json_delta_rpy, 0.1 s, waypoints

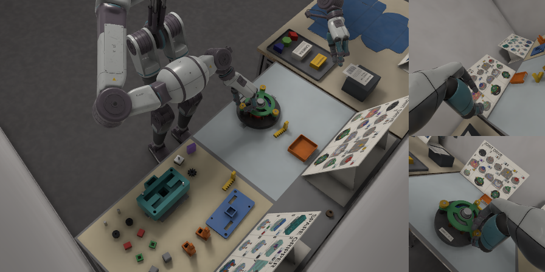R 494 9 928, 2 1 -100, 94 35 2, 16, tips 20 38 153, 34 72 154, 9 77 154. L 641 389 1048, 51 -22 -83, -69 47 -55, 18, tips 22 -31 153, 23 -85 155, 9 -54 92. Base. Camera 1150 -829 2249, -40 38 -83, 66 75 3

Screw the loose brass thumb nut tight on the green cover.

{"right": {"position": {"x": 2.4, "y": -2.4, "z": -0.6}, "rotation": {"roll": -0.5, "pitch": -0.1, "yaw": -14.2}, "grip": 0.01, "thumb": {"thumb_x": 9.2, "thumb_y": 33.2, "thumb_z": -13.1}, "index": {"index_x": -2.9, "index_y": -13.3, "index_z": -5.2}, "middle": {"middle_x": -1.1, "middle_y": -18.2, "middle_z": -9.2}}, "left": {"position": {"x": 0.0, "y": 0.0, "z": -0.2}, "rotation": {"roll": -0.2, "pitch": 0.0, "yaw": -0.2}, "thumb": {"thumb_x": 0.1, "thumb_y": 0.2, "thumb_z": 0.0}, "index": {"index_x": -0.5, "index_y": -1.5, "index_z": -0.2}, "middle": {"middle_x": 0.0, "middle_y": 0.5, "middle_z": -0.1}}, "base": {"forward": -0.3, "left": -0.3, "turn_left": 0.0}}
